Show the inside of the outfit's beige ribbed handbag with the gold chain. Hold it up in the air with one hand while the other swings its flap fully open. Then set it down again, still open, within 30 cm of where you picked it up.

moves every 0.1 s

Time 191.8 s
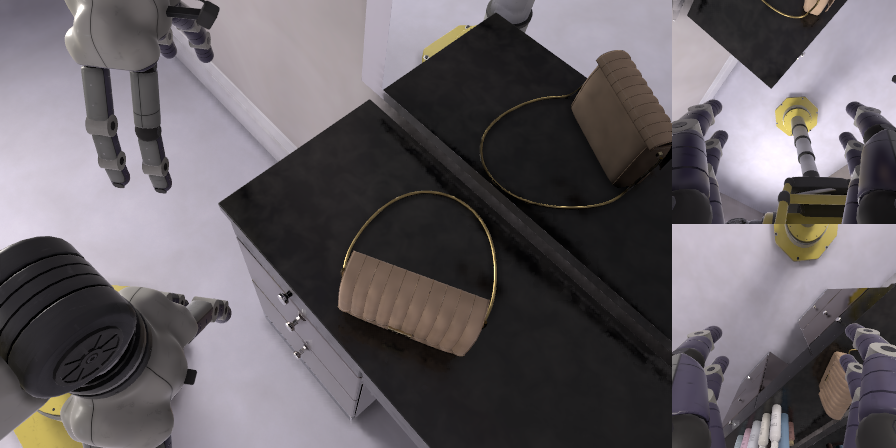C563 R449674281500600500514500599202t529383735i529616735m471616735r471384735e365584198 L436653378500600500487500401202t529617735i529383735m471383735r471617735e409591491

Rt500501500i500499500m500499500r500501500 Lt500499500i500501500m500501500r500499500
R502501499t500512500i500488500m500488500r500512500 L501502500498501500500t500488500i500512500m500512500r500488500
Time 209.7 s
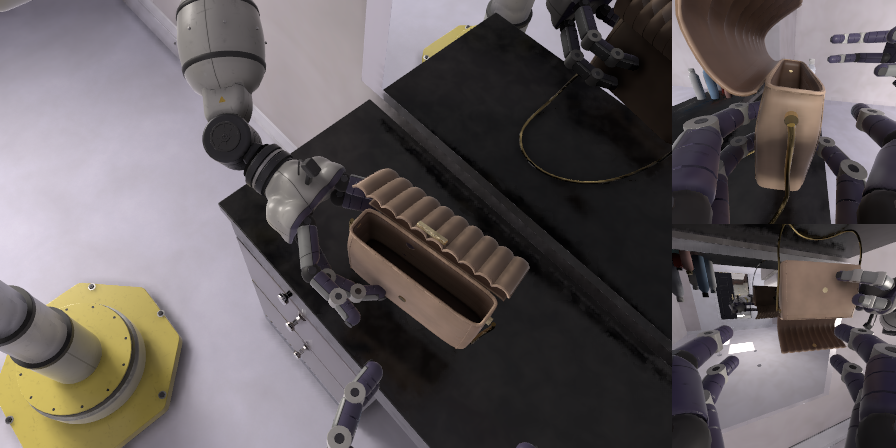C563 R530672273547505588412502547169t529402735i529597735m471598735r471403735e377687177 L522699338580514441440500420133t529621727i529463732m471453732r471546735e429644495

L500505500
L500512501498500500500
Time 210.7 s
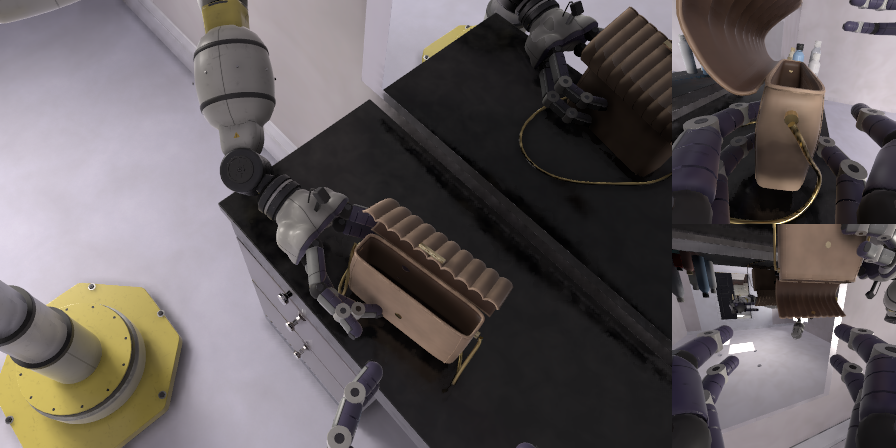C563 R530672273547506588412502547169t529402735i529597735m471598735r471403735e377687177 L523727340579515440441490420133t529621727i529463732m471453732r471546735e430667495

L500521501498500500500
L499516500
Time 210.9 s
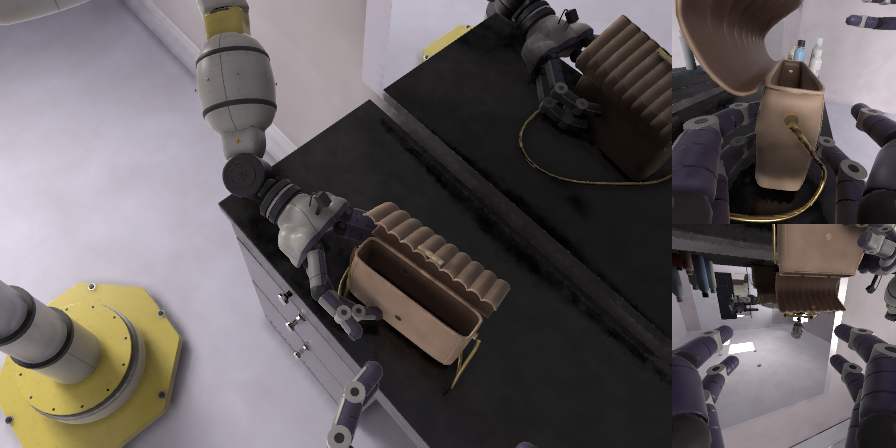C563 R530672273547506588412502547169t529402735i529597735m471598735r471403735e377687178 L523731340579514440441489420133t529621727i529462732m471453732r471546735e429671494

L499512500
L500506501
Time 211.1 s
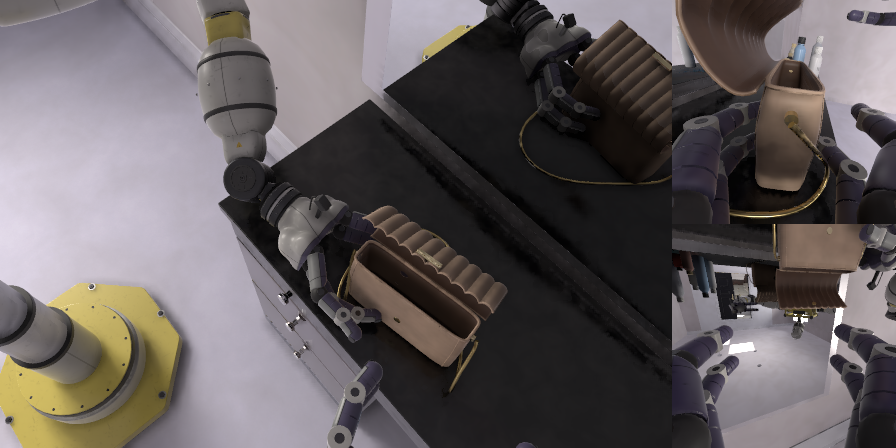C563 R530672273547506588412502547169t529402735i529597735m471598735r471403735e377687177 L523735340579514440441488420133t529621727i529463732m471453732r471546735e429673494

L499502500
L499500500500500500500
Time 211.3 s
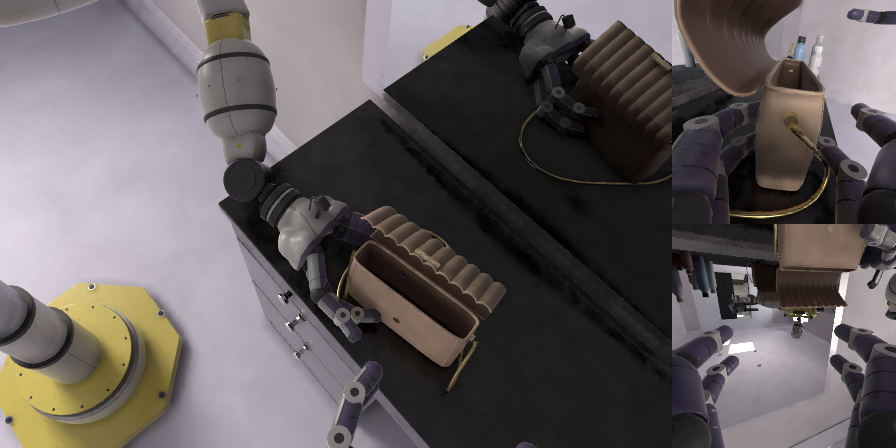C563 R530672273547506588412502547169t529402735i529597735m471598735r471403735e377687177 L523735340579514440441488420133t529621727i529463732m471453732r471546735e429674494

hold
hold
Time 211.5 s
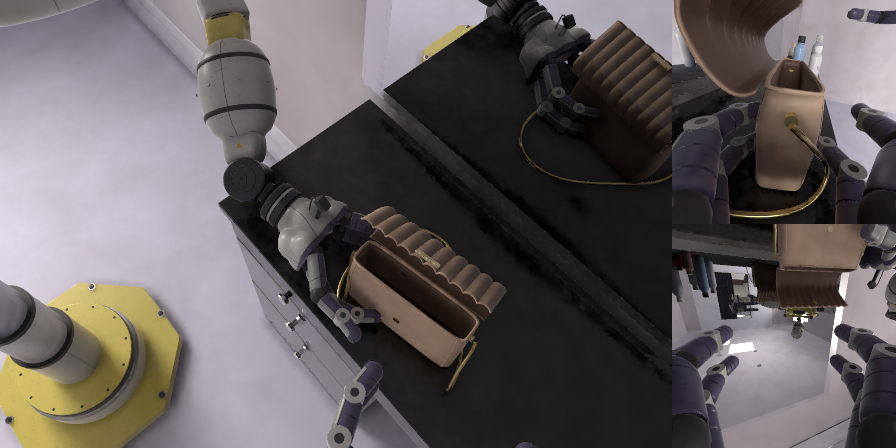C563 R530672273547506588412502547169t529402735i529597735m471598735r471403735e377687177 L523735340579514440441488420133t529621727i529463732m471453732r471546735e429673494

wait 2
L500500500500500500500t500495503i500504499m500512498r500468490
Lt500460508i500447502m500459502r500542498
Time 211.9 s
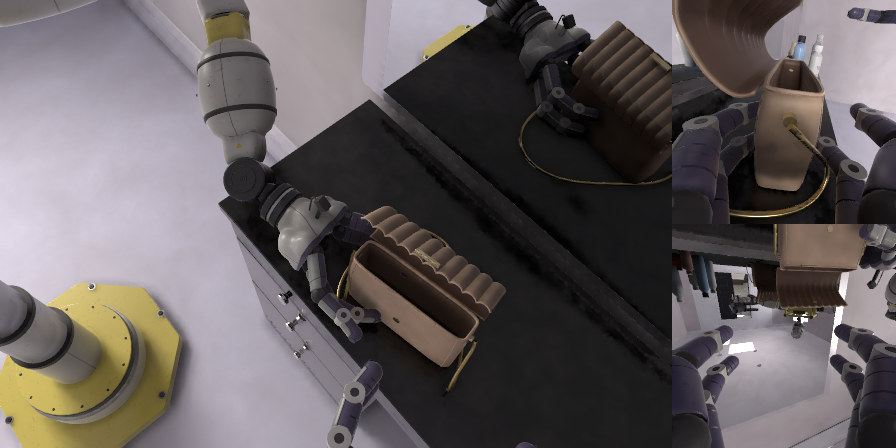C563 R530672273547506588412502547169t529402735i529597735m471598735r471403735e377687178 L523735340579514440441488420132t529616729i529459732m471450733r471545735e429673494

Lt500473507i500426498m500442499r500562495
Li500439496m500445497r500564495
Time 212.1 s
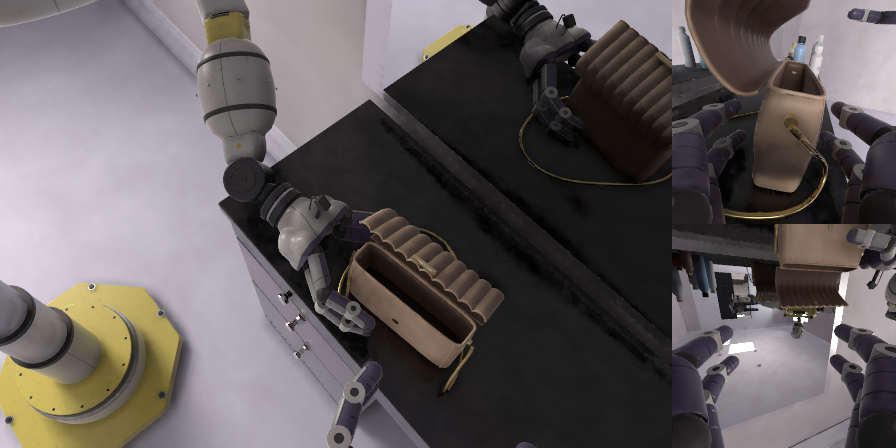C563 R530672273547505588412502547169t529402735i529597735m471598735r471403735e377687178 L523735340579514440441488420148t529591734i529417736m471418736r471578736e429673494

Li500485498m500484498r500520498
Li500509502m500506501r500494502
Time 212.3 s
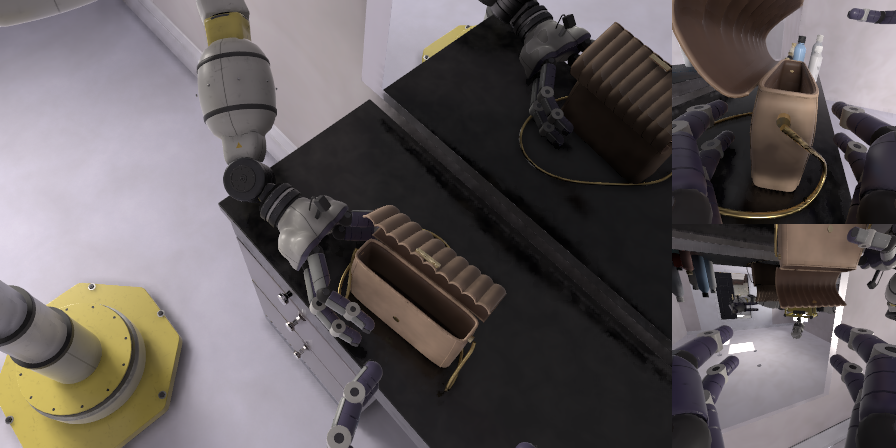C563 R530672273547506588412502547169t529402735i529597735m471598735r471403735e377687178 L523735340579514440441488420173t529592735i529394732m471396733r471605732e429673494

Li500513503m500511502r500488503
hold
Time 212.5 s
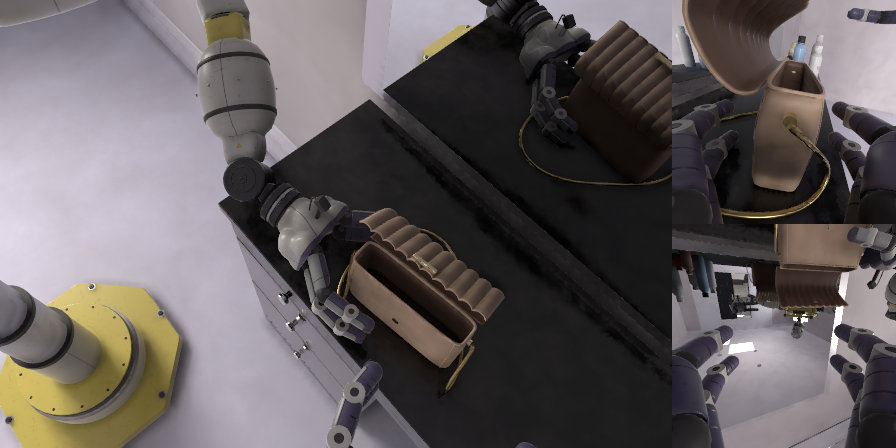C563 R530672273547506588412502547169t529402735i529597735m471598735r471403735e377687178 L523735340579514440441488420163t529593735i529404734m471404734r471596734e429673494

hold
hold
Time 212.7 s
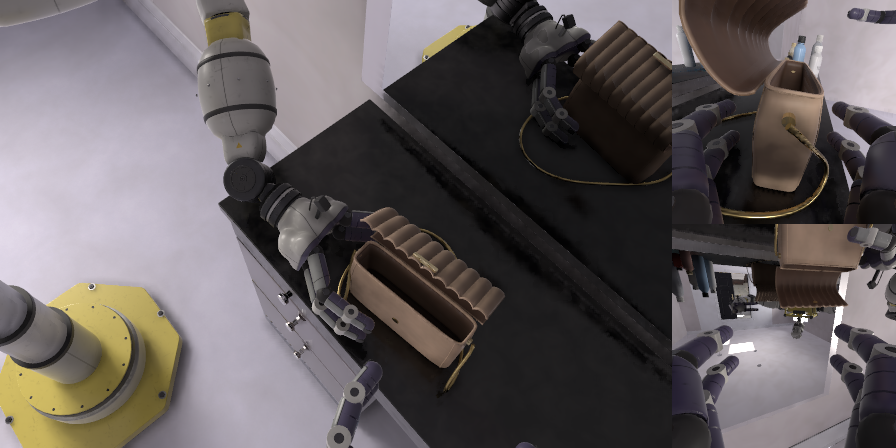C563 R530672273547506588412502547169t529402735i529597735m471598735r471403735e377687178 L523735340579514440441488420161t529593734i529407735m471406735r471593734e429673494

Lm500501500
hold
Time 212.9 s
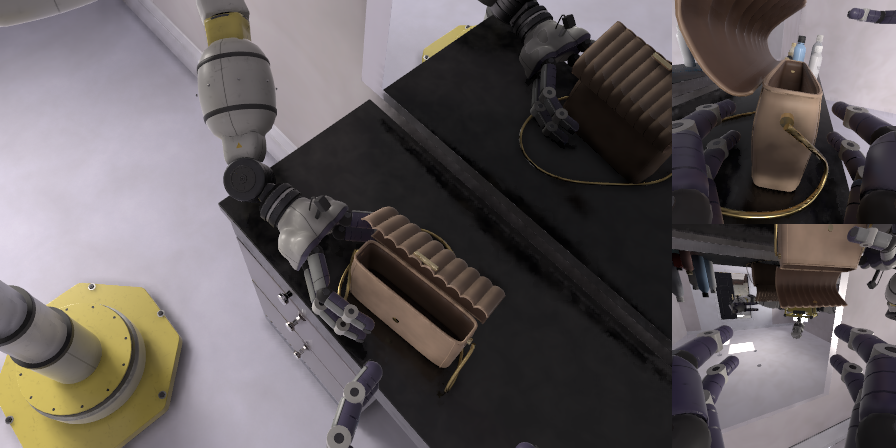C563 R530672273547506588412502547169t529402735i529597735m471598735r471403735e377687178 L523735340579514440441488420160t529593735i529407735m471407735r471593734e429673494

hold
L500499500
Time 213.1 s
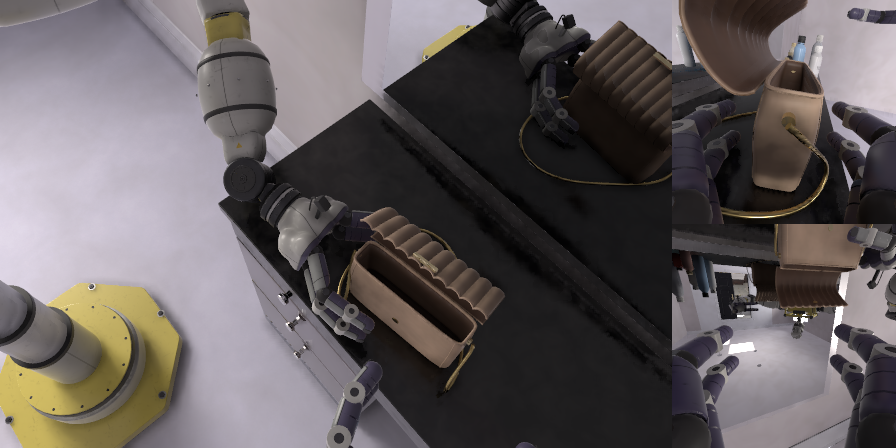C563 R530672273547506588412502547169t529402735i529597735m471598735r471403735e377687178 L523735340579514440441488420160t529593735i529407735m471407734r471593734e429673494

hold
hold
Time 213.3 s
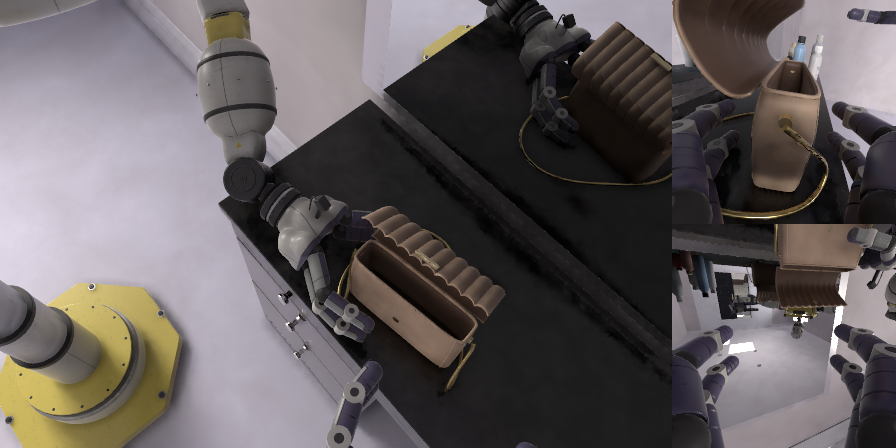C563 R530672273547505588412502547169t529402735i529597735m471598735r471403735e377687178 L523735340579514440441488420160t529593735i529407735m471407734r471593734e429673494

hold
L497500502
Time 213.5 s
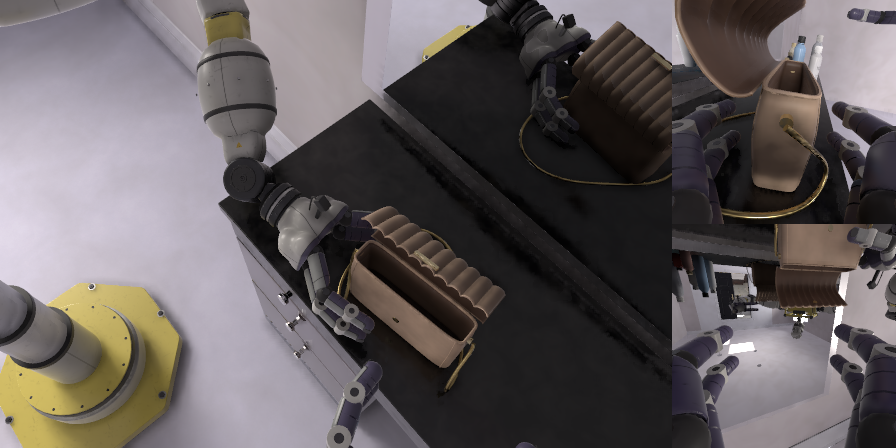C563 R530672273547506588412502547169t529402735i529597735m471598735r471403735e377687178 L523735340579514440441488420160t529593735i529407735m471407734r471593734e429673494

L493499504
L484497510
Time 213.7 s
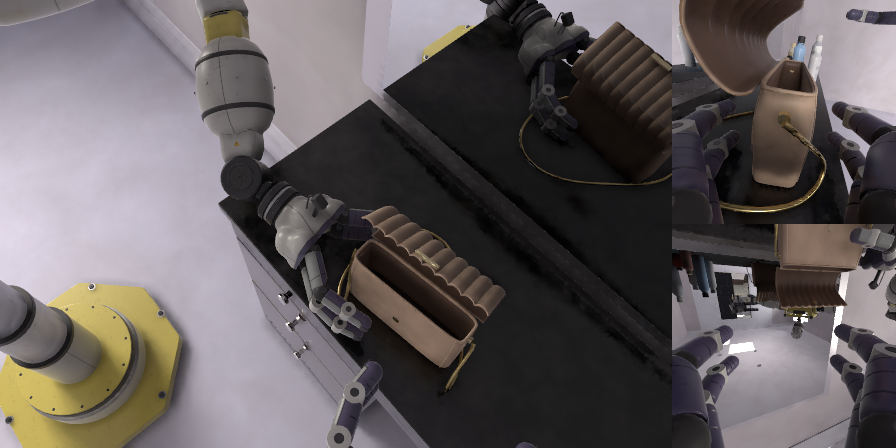C563 R530672273547505588412502547169t529402735i529597735m471598735r471403735e377687178 L521735341579514440441488420160t529593735i529407735m471407734r471593734e429673495

L475495516
L466493522
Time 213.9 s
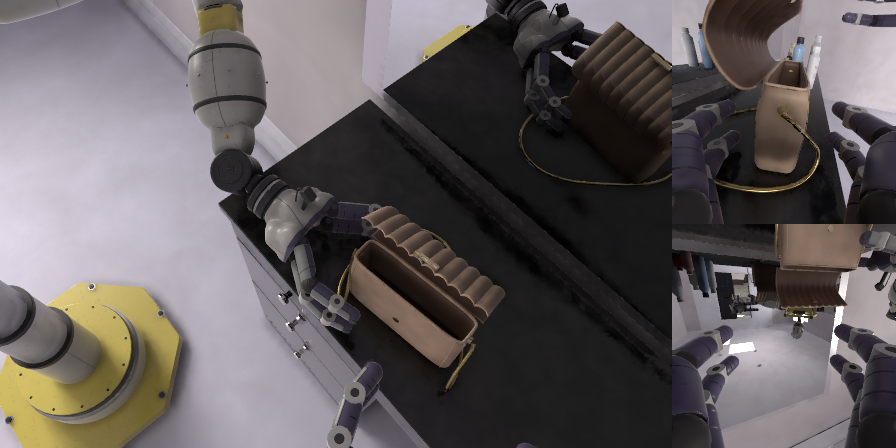C563 R530672273547505588412502547169t529402735i529597735m471598735r471403735e377687177 L515734345579515440441489420160t529593735i529407735m471407734r471593734e427672499

L462491523
L460488523e484491529
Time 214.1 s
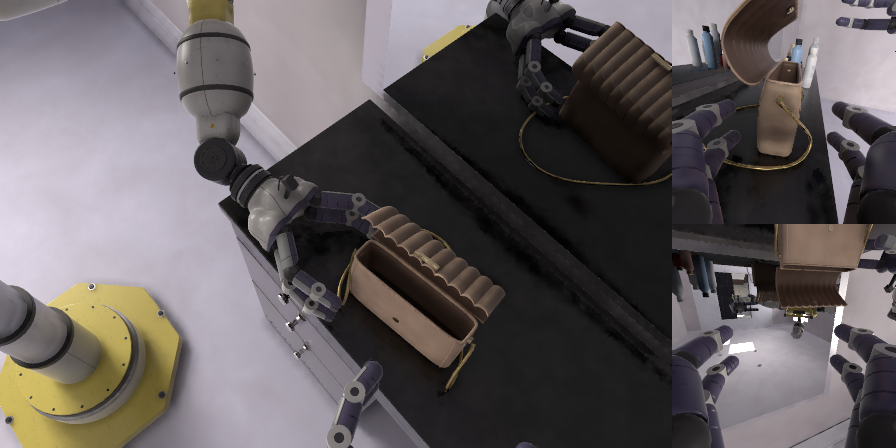C563 R530672273547506588412502547169t529402735i529597735m471598735r471403735e377687177 L506732350579515440441489420160t529593735i529407735m471407734r471593734e424671505

L460485523
L459482522
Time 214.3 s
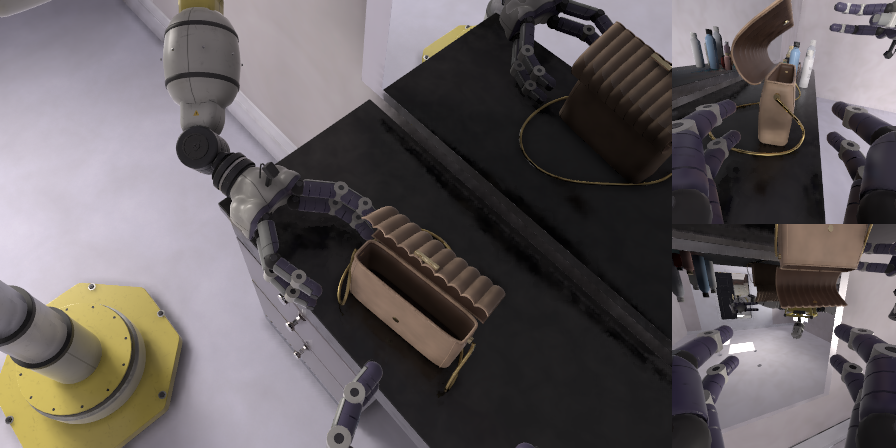C563 R530672273547506588412502547169t529402735i529597735m471598735r471403735e377687177 L498729355579515440441489420160t529593735i529407735m471407734r471593734e420669511

L459481522500500500500
L462480520
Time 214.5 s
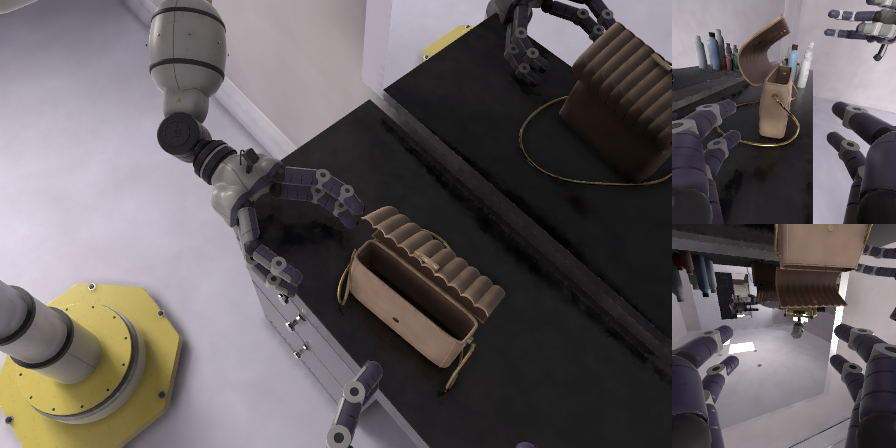C563 R530672273547506588412502547169t529402735i529597735m471598735r471403735e377687177 L489725359579515440441489420160t529593735i529407735m471407734r471593734e416667517

L463479519
L471482514
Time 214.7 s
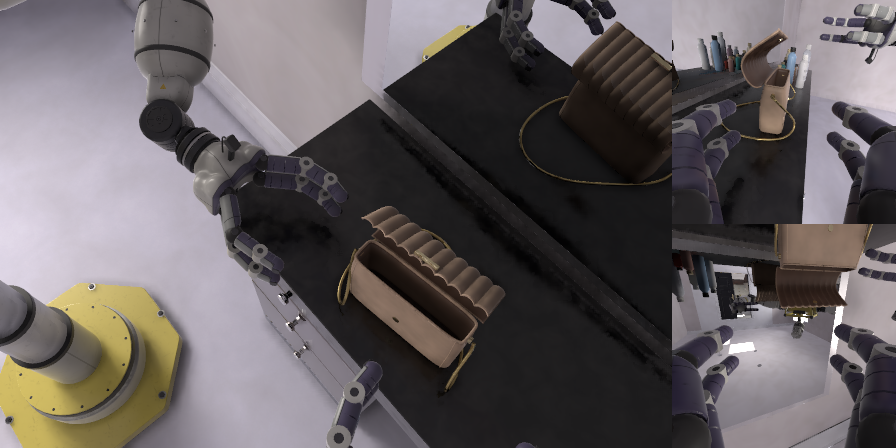C563 R530672273547506588412502547169t529402735i529597735m471598735r471403735e377687177 L482720363579515440441489420160t529593735i529407735m471407734r471593734e412665522

L480487509
L490493504
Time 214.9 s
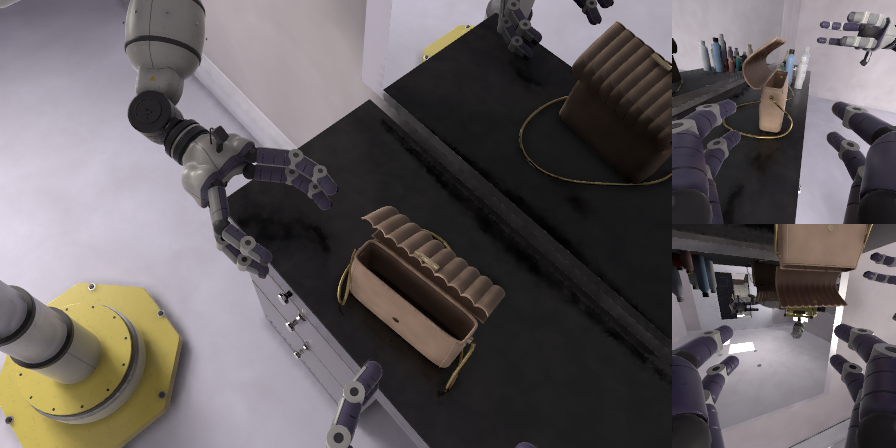C563 R530672273547506588412502547169t529402735i529597735m471598735r471403735e377687177 L478718364579515440441489420160t529593734i529407735m471407734r471593734e409664525

hold
hold
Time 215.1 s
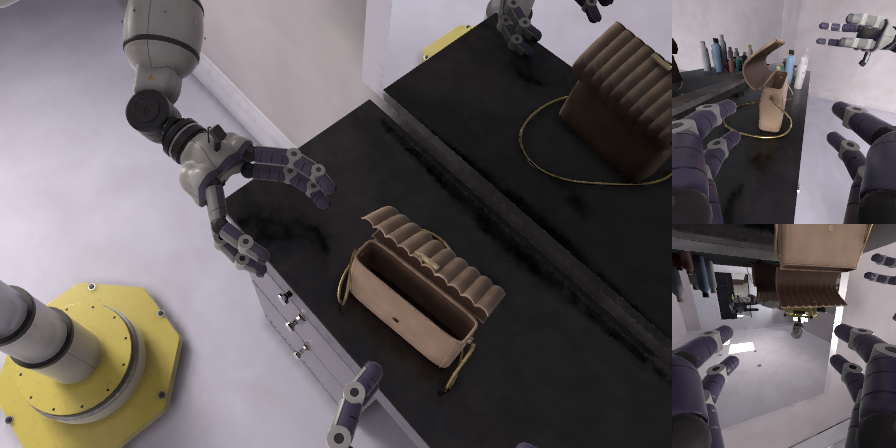C563 R530672273547505588412502547169t529402735i529597735m471598735r471403735e377687177 L478718364579515440441489420160t529593734i529407735m471407734r471593734e409664526

hold
R500500500
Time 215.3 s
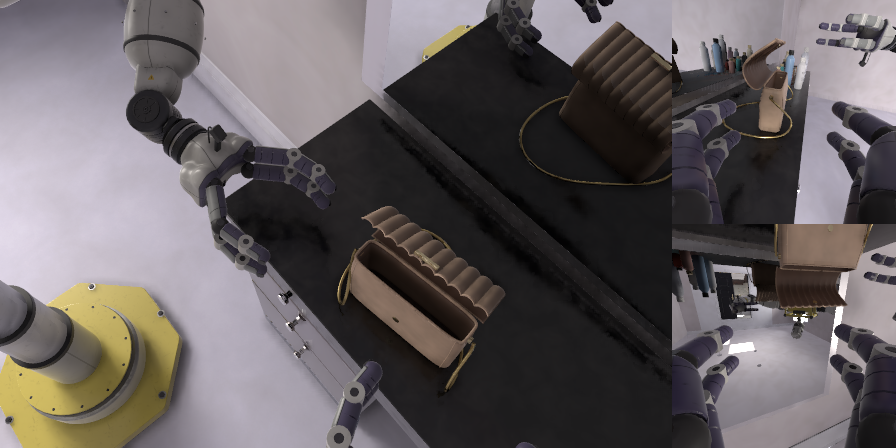C563 R530672273547506588412502547169t529402735i529597735m471598735r471403735e377687177 L478718364579515440441489420160t529593734i529407735m471407734r471593734e409664526

hold
hold
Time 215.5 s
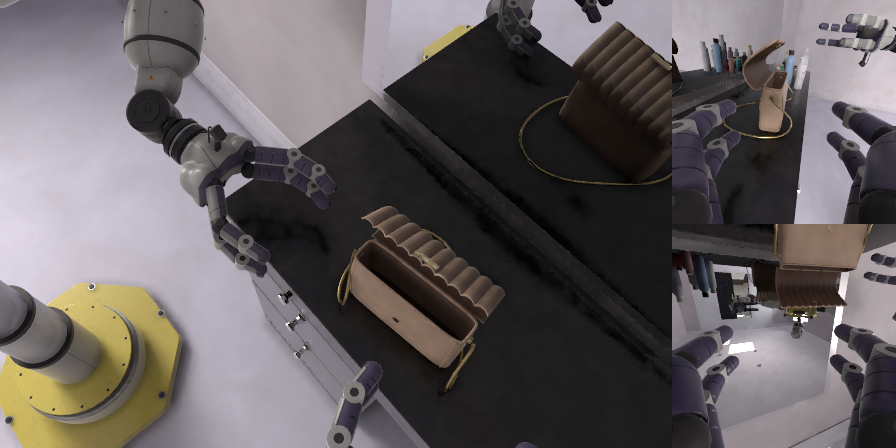C563 R530672273547506588412502547169t529402735i529597735m471598735r471403735e377687177 L478718365579515440441489420160t529593734i529407735m471407734r471593734e409664526

hold
hold
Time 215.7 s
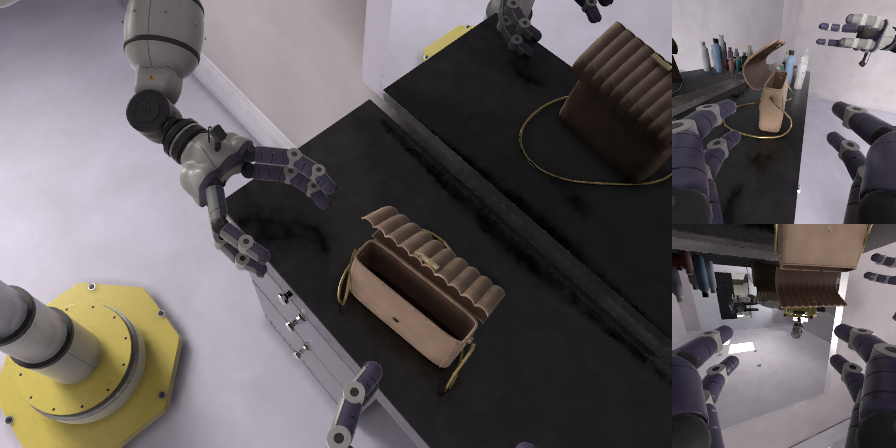C563 R530672273547506588412502547169t529402735i529597735m471598735r471403735e377687177 L478718364579515440441489420160t529593734i529407735m471407734r471593734e409664526

hold
hold
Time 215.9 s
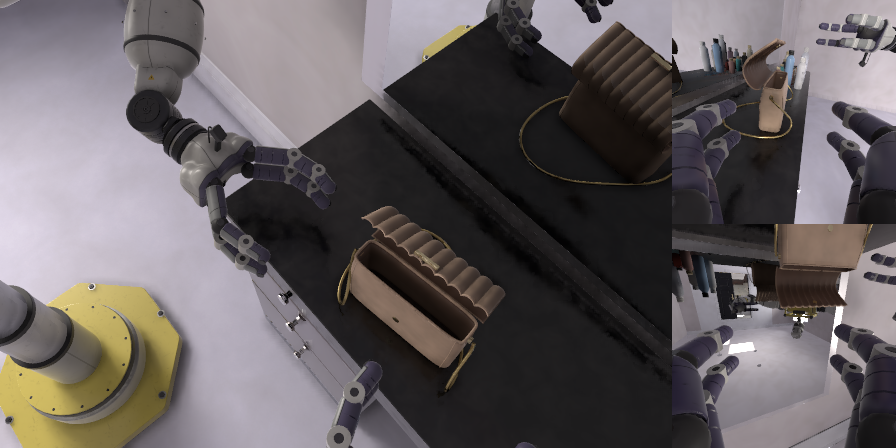C563 R530672273547506588412502547169t529402735i529597735m471598735r471403735e377687177 L478718364579515440441489420160t529593734i529407735m471407734r471593734e409664526

done
